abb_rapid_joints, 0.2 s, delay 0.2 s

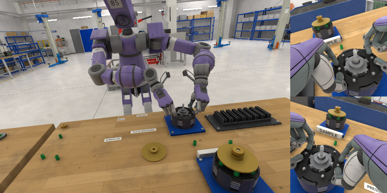R joints 87 2 -85 80 27 -64 92, 535 193 66, 4 38 -93, 100 2 5, 7, tips 18 31 107, 18 63 108, 6 43 70, -10 42 61. L joints 66 69 -59 100 68 -36 39, 535 280 65, 5 -38 -92, -100 -2 -5, 11, tips 18 -27 106, 18 -63 108, 6 -43 70, -10 -41 62. Torso joints 469. Base. Camera 1115 47 440, -91 2 -41, 7 99 -9
T_ROB_R: MoveAbsJ [86.6,1.5,-85.0,80.2,27.2,-63.5,92.5], vmax, fine, tool0;
T_ROB_R: g_MoveTo 6.9;
T_ROB_R: Set_thumb [17.6,31.1,106.7];
T_ROB_R: Set_index [17.7,63.1,108.0];
T_ROB_R: Set_middle [6.4,42.9,69.7];
T_ROB_R: Set_ring [-10.0,41.7,61.4];
T_ROB_L: MoveAbsJ [66.0,68.8,-59.4,99.8,68.0,-35.8,39.2], vmax, fine, tool0;
T_ROB_L: g_MoveTo 11.0;
T_ROB_L: Set_thumb [17.6,-27.2,105.8];
T_ROB_L: Set_index [17.8,-63.3,107.8];
T_ROB_L: Set_middle [6.4,-43.0,69.9];
T_ROB_L: Set_ring [-9.9,-41.3,61.8];
Set_torso [469.1];
Set_base [0.0,0.0,0.0];

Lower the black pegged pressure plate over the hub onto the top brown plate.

T_ROB_R: MoveAbsJ [89.8,2.3,-82.8,83.5,30.6,-67.4,91.4], vmax, fine, tool0;
T_ROB_R: g_MoveTo 6.8;
T_ROB_R: Set_thumb [17.6,31.2,106.7];
T_ROB_R: Set_index [17.6,63.5,107.9];
T_ROB_R: Set_middle [6.4,43.4,73.7];
T_ROB_R: Set_ring [-10.0,40.2,65.7];
T_ROB_L: MoveAbsJ [68.9,71.2,-57.4,102.1,71.9,-40.0,38.0], vmax, fine, tool0;
T_ROB_L: g_MoveTo 10.5;
T_ROB_L: Set_thumb [17.7,-28.4,106.6];
T_ROB_L: Set_index [17.8,-62.3,107.8];
T_ROB_L: Set_middle [6.4,-44.0,73.9];
T_ROB_L: Set_ring [-9.9,-40.6,65.0];
Set_base [0.0,0.2,0.0];
